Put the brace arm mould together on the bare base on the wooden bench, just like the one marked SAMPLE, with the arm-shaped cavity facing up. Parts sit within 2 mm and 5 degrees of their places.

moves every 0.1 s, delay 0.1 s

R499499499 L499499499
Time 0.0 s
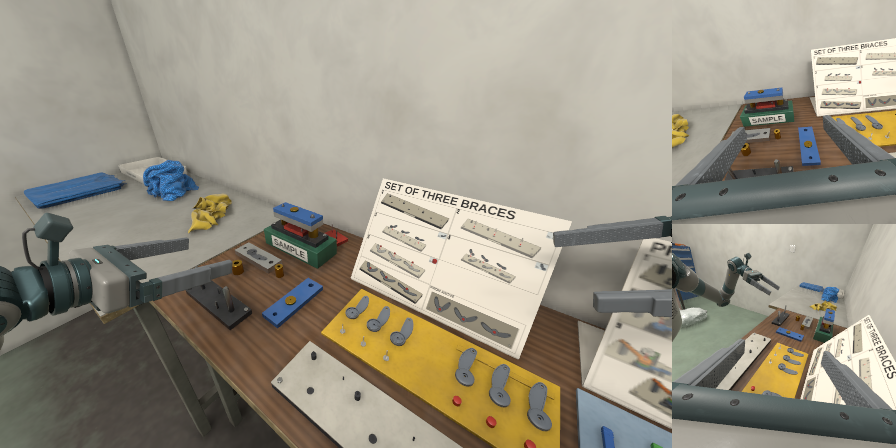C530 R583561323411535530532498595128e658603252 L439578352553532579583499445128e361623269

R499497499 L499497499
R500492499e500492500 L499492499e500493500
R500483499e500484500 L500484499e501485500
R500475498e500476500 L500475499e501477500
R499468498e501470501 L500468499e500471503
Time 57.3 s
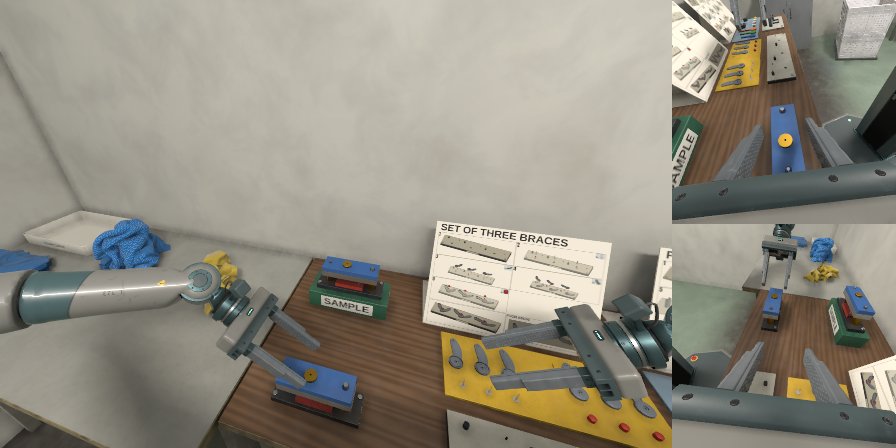C530 R569616323421557521527501596067e668554240 L486629330577560479473501404070e362569303

L471464499
L478473498
L484481498
L491490498
hold
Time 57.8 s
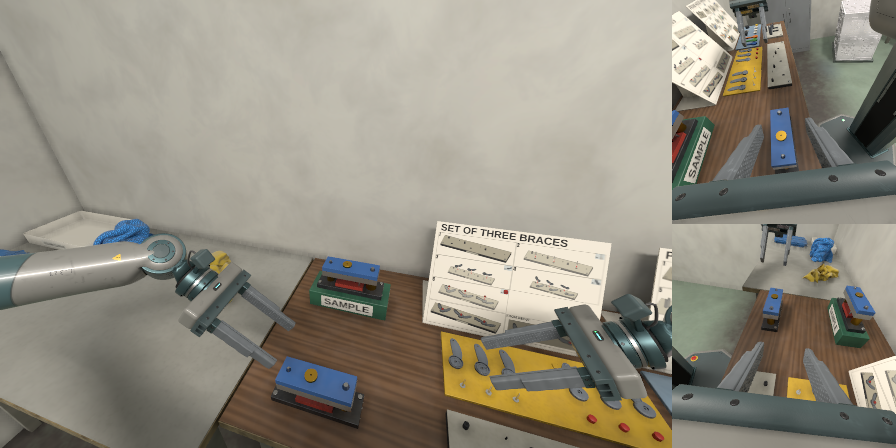C530 R569616323421557521527501596067e668554240 L475614330577560479473501404070e355562295

hold
hold
L500499499
hold
hold
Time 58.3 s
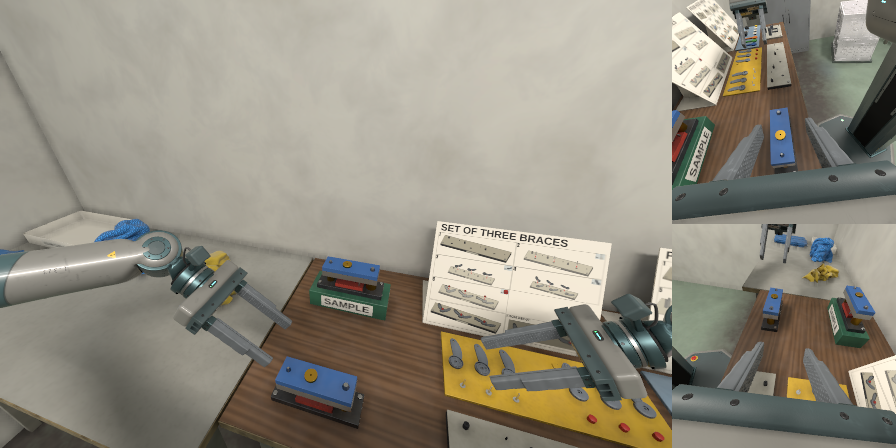C530 R569616323421557521527501596067e668554240 L474613330577560478472501404070e355562294

hold
hold
hold
hold
hold
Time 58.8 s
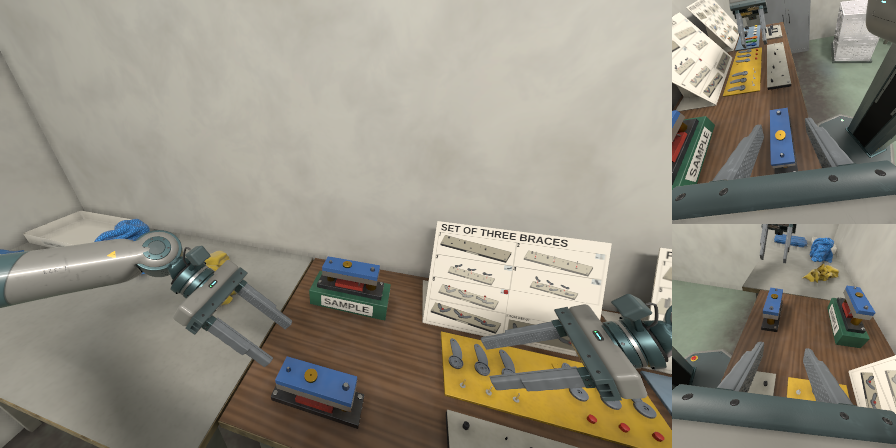C530 R569616323421557521527501596067e668554240 L474613330577560478472501404070e355562294

done
